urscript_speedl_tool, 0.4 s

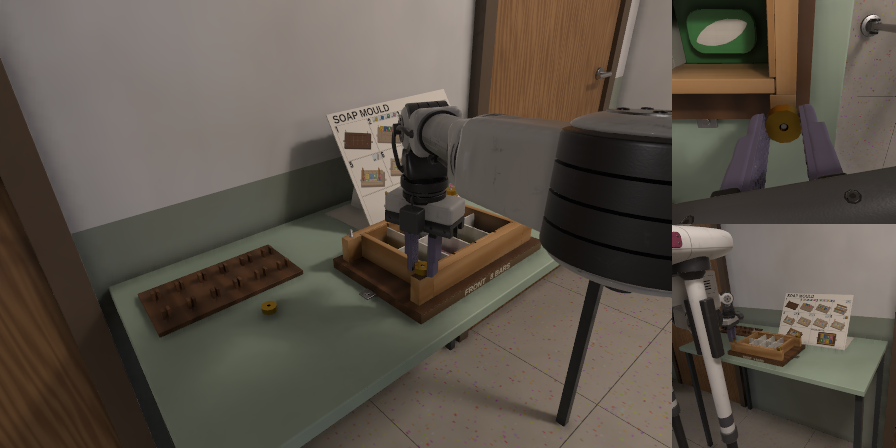R 115 355 562, 0 100 0, 76 0 -65, 25. Base. Camera 445, -3 44 90, 100 7 0

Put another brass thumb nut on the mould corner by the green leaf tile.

speedl(in_tool([0.000, 0.001, 0.001, 0.01, 0.00, 2.25]), a=5)
rq_move(225)
set_base([0.000, 0.000, 0.000])
